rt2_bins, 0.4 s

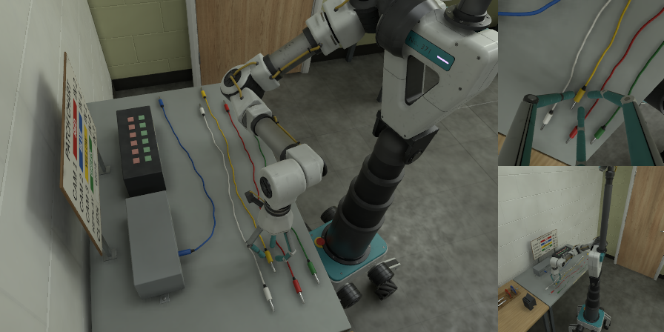R 429 39 32, 1 5 -100, -98 21 0, 31, tips 0 -22 200, 18 11 199, -19 11 200. Base. Camera 736 369 920, -35 -53 -77, -86 51 4

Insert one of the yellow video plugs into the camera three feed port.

0 127 128 115 123 129 128 223 128 133 128 125 126 128 131 126 128 128 128 128
